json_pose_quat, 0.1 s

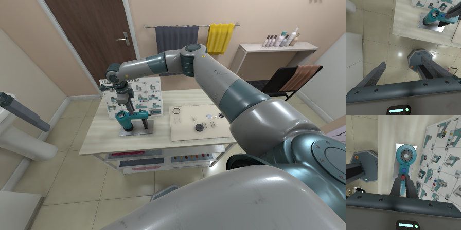R 643 17 1035, 0 0 -100, 94 -33 0, 15. L 463 330 1275, 0 0 -100, 0 -100 0, 128. Base. Head -24 52. Camera 125 -28 1583, 56 -25 -79, -40 -91 0
{"right": {"position": [0.643, 0.017, 1.035], "rotation": [0.001, -0.816, -0.578, 0.000], "gripper": 0.015}, "left": {"position": [0.463, 0.330, 1.275], "rotation": [0.001, 1.000, 0.001, -0.001], "gripper": 0.128}, "base": [0.000, 0.000, 0.000], "head": [-0.416, 0.905]}

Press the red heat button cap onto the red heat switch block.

{"right": {"position": [0.643, 0.017, 1.034], "gripper": 0.000}, "left": {"rotation": [0.000, 1.000, 0.000, -0.001]}}
